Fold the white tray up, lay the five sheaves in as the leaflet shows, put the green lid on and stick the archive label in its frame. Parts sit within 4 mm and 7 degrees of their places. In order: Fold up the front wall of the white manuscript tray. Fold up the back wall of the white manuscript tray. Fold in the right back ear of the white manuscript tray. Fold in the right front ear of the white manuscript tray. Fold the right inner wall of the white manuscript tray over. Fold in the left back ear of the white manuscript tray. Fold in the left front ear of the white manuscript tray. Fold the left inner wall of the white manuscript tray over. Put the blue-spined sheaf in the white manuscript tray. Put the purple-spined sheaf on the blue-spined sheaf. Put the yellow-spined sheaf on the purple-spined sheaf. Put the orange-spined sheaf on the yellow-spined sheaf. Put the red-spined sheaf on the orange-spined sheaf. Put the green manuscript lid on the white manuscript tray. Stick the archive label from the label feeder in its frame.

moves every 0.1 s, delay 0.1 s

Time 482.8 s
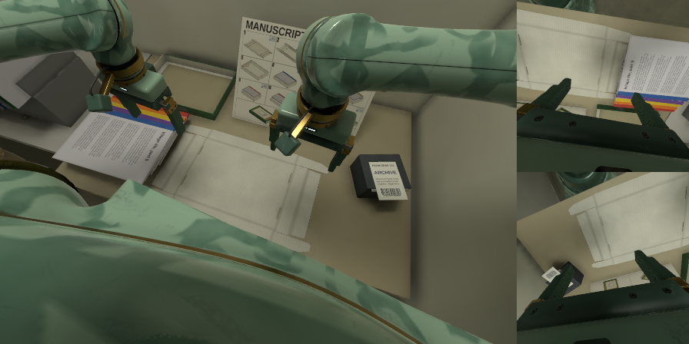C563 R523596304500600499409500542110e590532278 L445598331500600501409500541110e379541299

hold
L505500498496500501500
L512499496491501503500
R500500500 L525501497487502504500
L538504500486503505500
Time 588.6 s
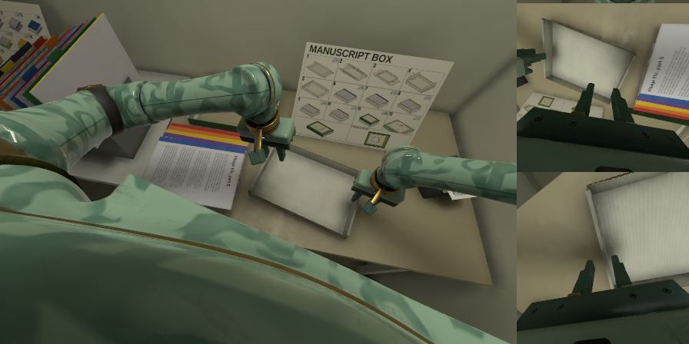C563 R577656300501600499411501545032e612554258 L511618321522598501409520536032e428578321

B491494495
B482488489
B473482483
B467477479
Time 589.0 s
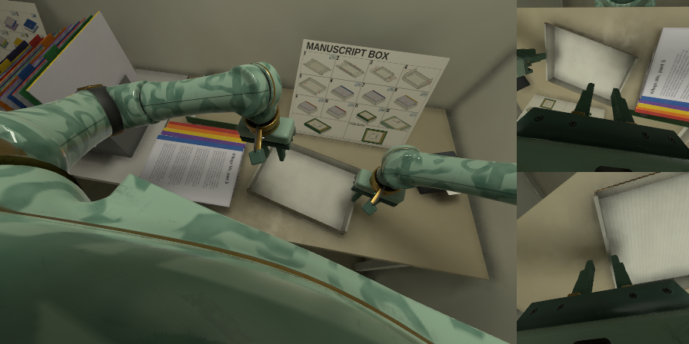C563 R577656300501600499411502545032e612554257 L511619320522598501409520536032e428578319

B463474477
B461473476
B462475477
B466478480
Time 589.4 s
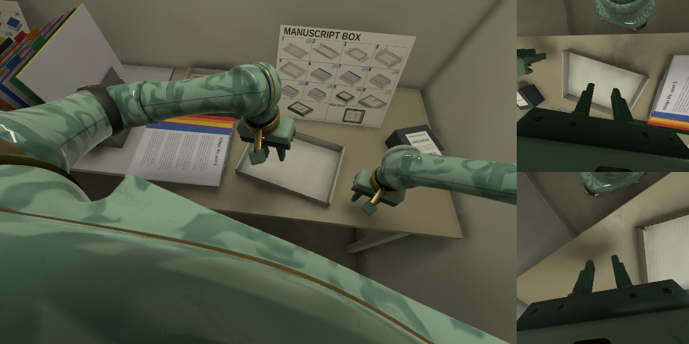C563 R576656300501600499411501545032e612554258 L511618321522598501409520536032e428578321

B473482484
B482487489
B491493494
hold
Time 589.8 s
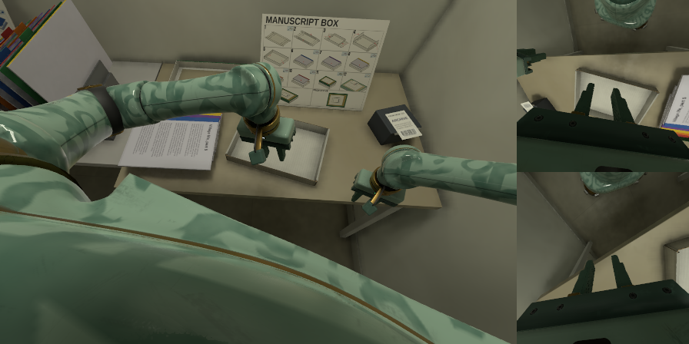C563 R576656301501600499411501545032e612554259 L511618321522598502409520536032e428578322

hold
hold
hold
hold
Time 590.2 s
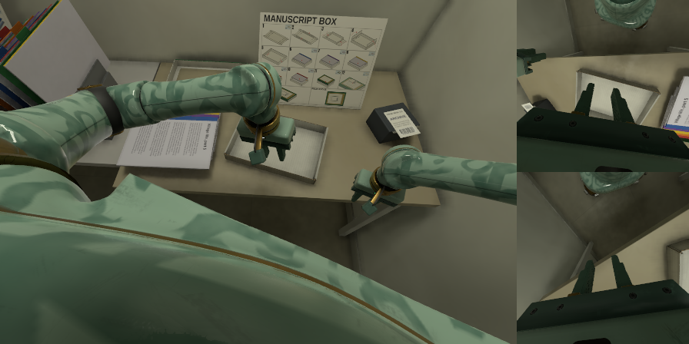C563 R577656300501600499411501545032e612554258 L511619320522598501409520536032e428578320

hold
hold
L492490499503505505500
L484482498506510511500
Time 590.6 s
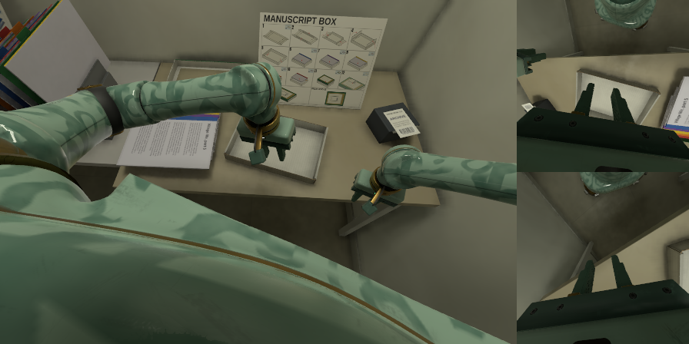C563 R577656300501600499411501545032e612554258 L511619320522598501409520536032e428578321

L473480498509514515500
L465485496510516517500
L458493494511517519500
L455501493511517519524
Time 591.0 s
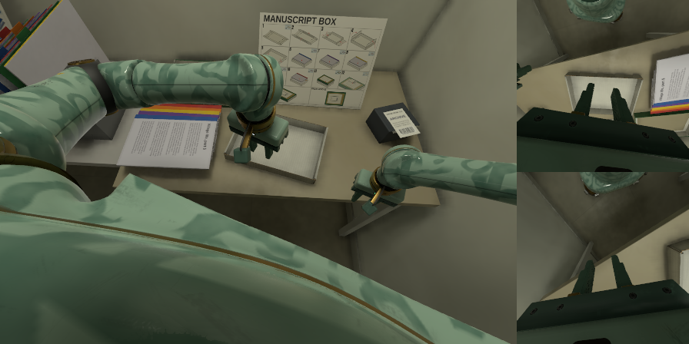C563 R576656300501600499411501545032e612554258 L501611320504599511415498553032e428569327

L453508493510516518500e487492500
L452514494510516518500
L452519496509515517500
L452522497509515516500e480500492
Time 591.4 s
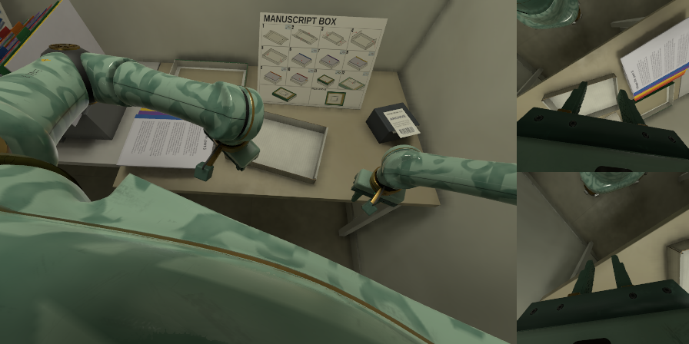C563 R576656300501600499411501545032e612554258 L482614317484595528434469569056e423564327

L454524499509514516500e478507487
L455526501509514516500
L456528504509514516500
L458529507509514515500
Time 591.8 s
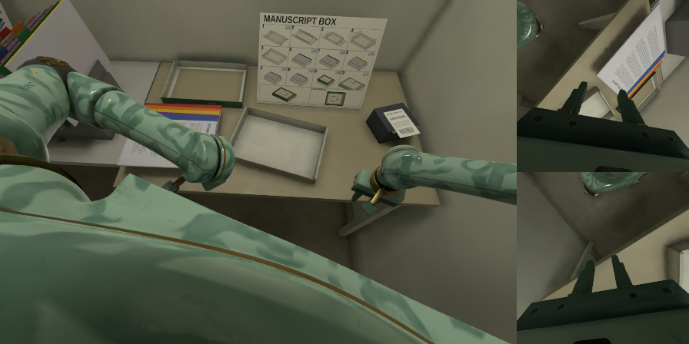C563 R577656300501600499411501545032e612554258 L462625317470584545460446574056e413567322

L461529512509515515500
L464529516509515515500
L470525518509513514500e495499497
L477520517507511511500
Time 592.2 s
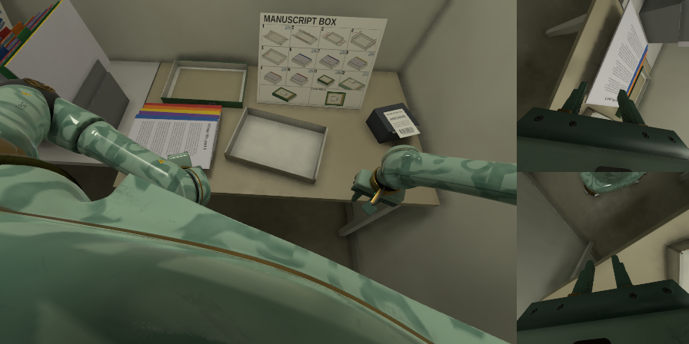C563 R577656300501600499411501545032e612554258 L445637323464570562489431571056e404570315

L488511511504506506500
L496504504
hold
hold
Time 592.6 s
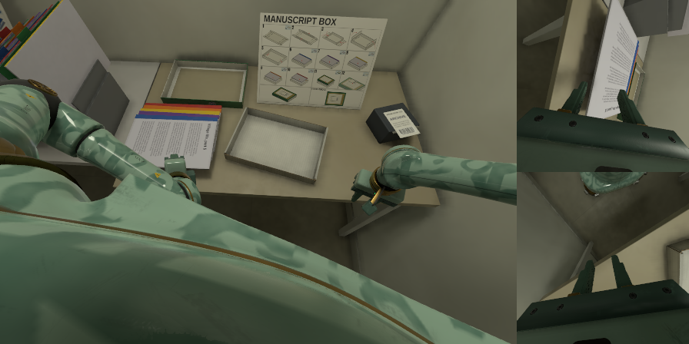C563 R577656300501600499411501545032e612555258 L439643328464561570504426567056e404570315

hold
hold
L496509507
L492518515500501501500
L490521519
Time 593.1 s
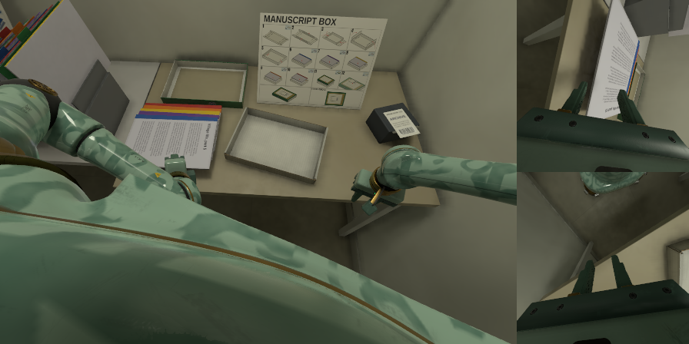C563 R577656300501600499411501545032e612555258 L439644329464561570504426567056e405570315

L490518518
L490516517
L491514515
L495509509
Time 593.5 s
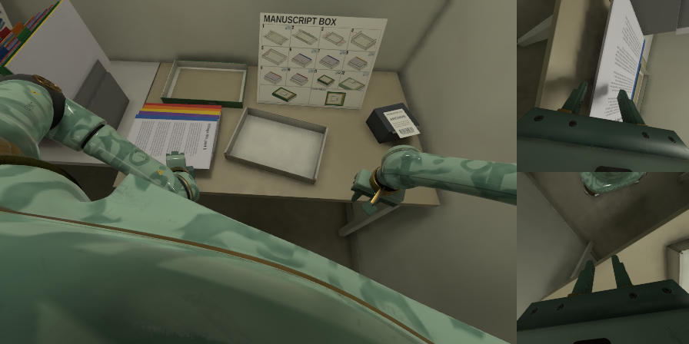C563 R577656300501600499411501545032e612555258 L434652337464561571505425566056e406569317

L499502503500500499460e496501497
L500499499499500499460e495501496
L500499499500500500460
L500500499500500500500
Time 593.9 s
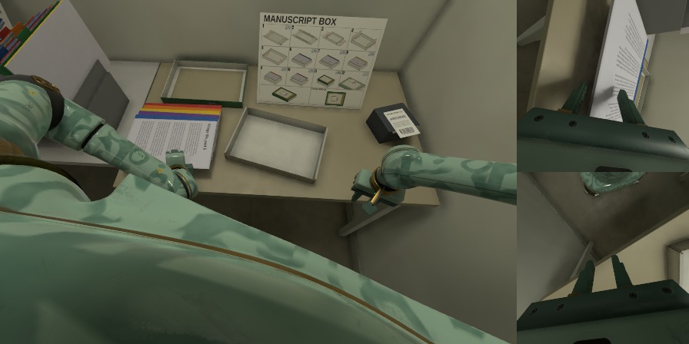C563 R577656300501600499411501545032e612554258 L433654339464561570505426567056e405569316

hold
hold
L500499500500500500469
hold
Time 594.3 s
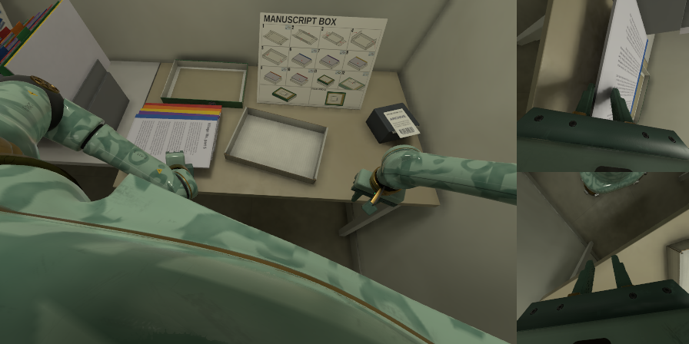C563 R577656300501600499411501545032e612554258 L433654340464560571505425566029e405569316

L499501498
L499494493500500500500
L499485488503500500500
L499475491507500500500
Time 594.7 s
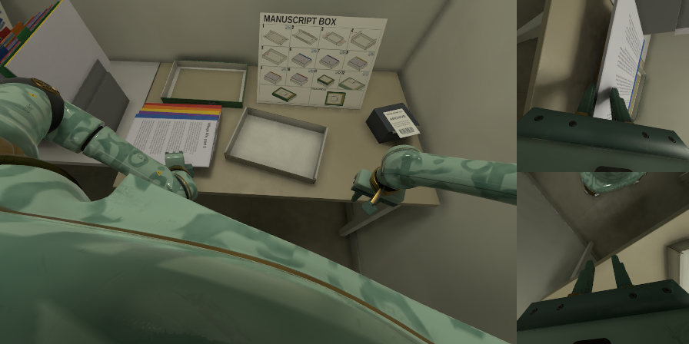C563 R576656300501600499411501545032e612554258 L433653339464557574505422563025e405570315

L499467498510500499500
L499463506512500499500
L502463509512500499500e491494496
L514468505508500499500e499500499
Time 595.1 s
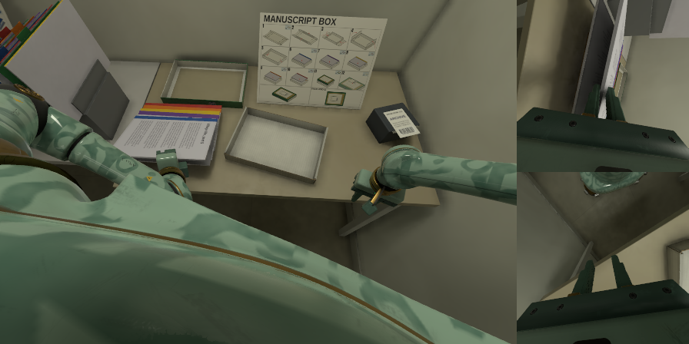C563 R577656300501600499411501545032e612554258 L433639338465544583504413548011e399569311

L528474500501501500500e506506501
L541475498498507501500e511505507
L549474498497514501500
L553476499497516501500
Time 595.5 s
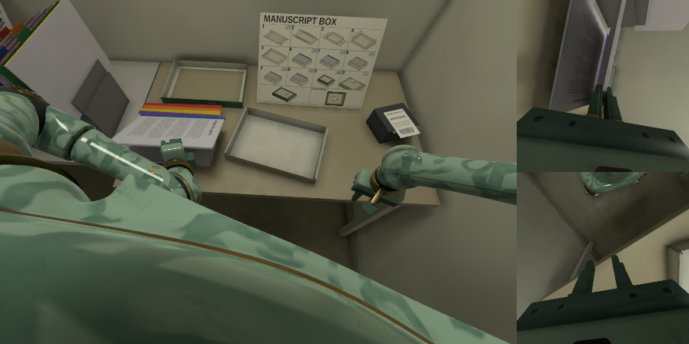C563 R577656300501600499411501545032e612554258 L444628339468540586505410544006e401570312

L556480501497515501500
L558485502499513501500e534509516
L559489502500511500500e540511515
L560495502500508499500e544514512
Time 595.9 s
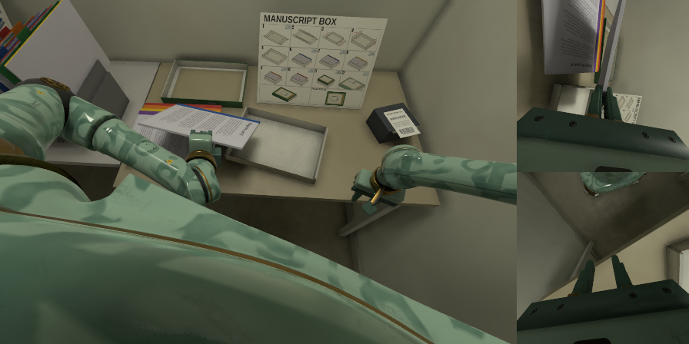C563 R577656300501600499411501545032e612554258 L467620338487545588517413547006e412572318

L560501502501506499500e549516508
L559508502e552517504
L558512502503501499500
L556517502504499498500
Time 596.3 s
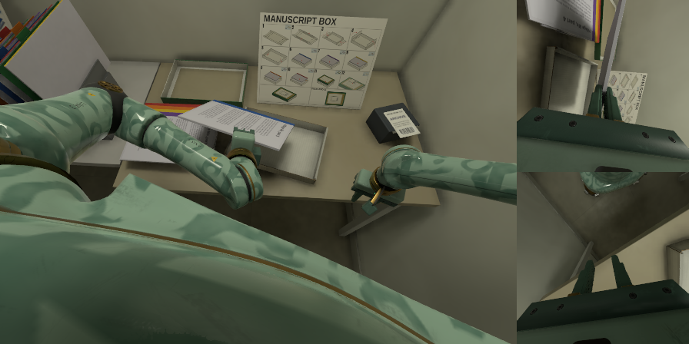C563 R577656300501600499411501545032e612554258 L492620339494545589520413545006e432579322

L553520502504497498500
L545520501504495498500e553510488
L536518500504495498500
L521510500503497499500
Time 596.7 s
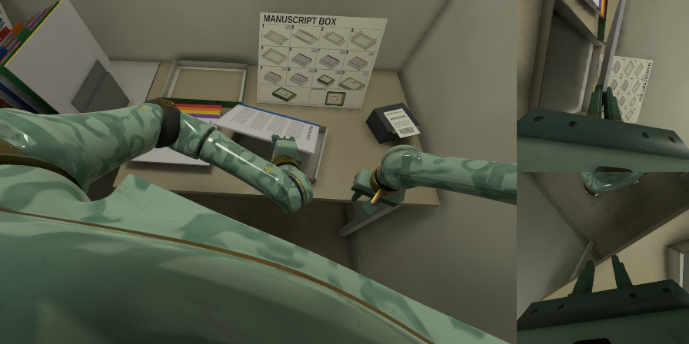C563 R576656300501600499411501545032e612554258 L514628340491541591516411542006e456585317

hold
L499500499
hold
L499499500502500500500
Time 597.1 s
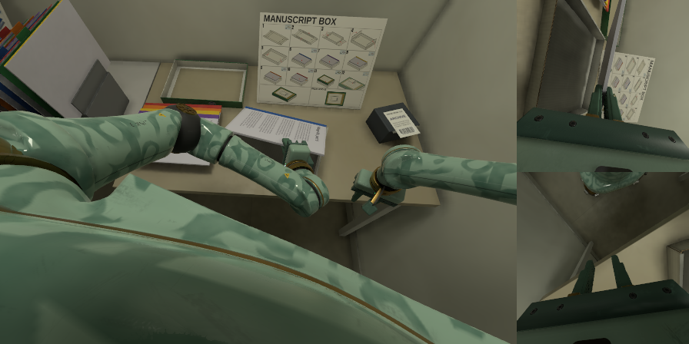C563 R577656300501600499411501545032e612554258 L520631340489540591514410541006e463585315

L500499500
hold
hold
L498513503502500500500
